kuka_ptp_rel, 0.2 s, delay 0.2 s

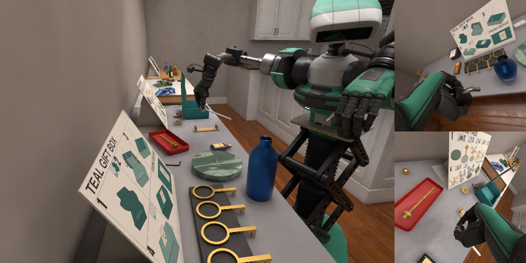R joints 121 66 -110 109 -100 106 -51, 464 -347 984, -1 19 -98, 0 -98 -19, 2, tips 15 35 124, 16 58 125, 6 45 63, -10 43 56, -22 42 51. L joints -28 97 59 131 81 -79 51, 434 280 1079, 0 1 -100, -100 -5 0, 39, tips 13 -20 124, 21 -73 125, 4 -75 126, -12 -68 122, -28 -69 109. Torso joints 233. Base. Camera 996 523 1256, -47 -80 -37, -86 50 1

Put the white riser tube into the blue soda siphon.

R: PTP_REL {A1 0.97, A2 -1.57, A3 3.53, A4 4.60, A5 -0.61, A6 -2.50, A7 4.17}
R: GRIP(0.0)
L: PTP_REL {A1 0.02, A2 -0.06, A3 0.01, A4 0.04, A5 0.00, A6 -0.03, A7 -0.02}
L: GRIP(23.9)
L: SET_thumb({thumb_x 1.0, thumb_y 0.4, thumb_z 0.1})
